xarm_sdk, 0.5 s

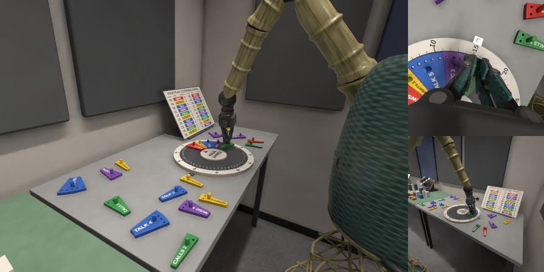R 628 -354 50, 0 -29 -96, -100 0 0, 11. Camera 353 644 417, 36 -87 -33, -92 -40 5
arm.set_servo_cartesian([627.7, -354.4, 50.0, -179.9, -16.9, -90.3])
arm.set_gripper_position(81)

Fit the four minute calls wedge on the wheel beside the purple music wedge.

arm.set_servo_cartesian([628.7, -354.6, 41.6, -179.7, -17.0, -90.7])
arm.set_gripper_position(0)
